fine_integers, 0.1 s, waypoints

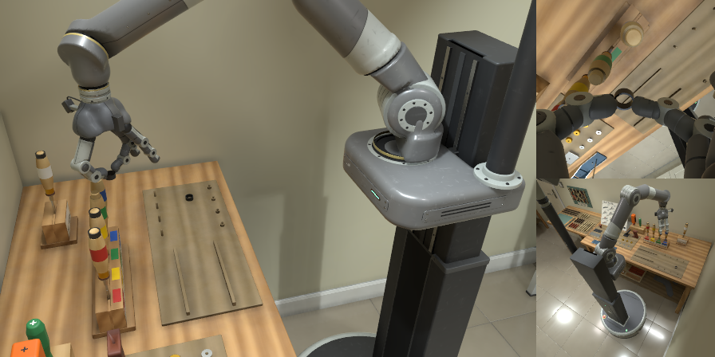R 666 -178 1138, 0 0 -100, -78 -62 0, 15, tips 0 -22 158, 30 100 173, 0 17 160, -30 104 172. Base. Camera 631 819 1721, -26 -80 -54, -95 31 1
66630,-17840,113834,28275,-13667,-43,1513,0,-2180,15808,3034,10050,17332,0,1664,16024,-3034,10432,17223,0,0,0

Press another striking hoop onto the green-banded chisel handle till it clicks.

68265,-16482,113767,28261,-13622,-34,30,0,-1890,15688,3034,10011,17352,0,1219,15796,-3034,10421,17232,10,0,-6
